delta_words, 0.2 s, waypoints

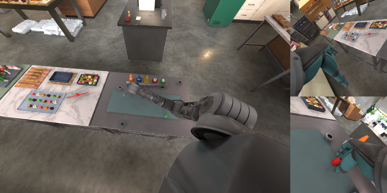R -138 790 473, 0 100 0, -41 0 91, 39, tips 15 20 125, 24 73 126, 7 73 126, -10 40 66. L -487 381 -119, 0 100 0, 86 0 -50, 96, tips 15 12 123, 21 -106 124, 4 -106 125, -13 -107 122. Base. Head -60 62. Camera 819, 0 88 47, 100 0 0

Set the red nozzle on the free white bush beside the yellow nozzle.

R down 10 tipaway 0 open 1t500500500i500500500m500500500r500500500 L right 0 B500500500 E500500
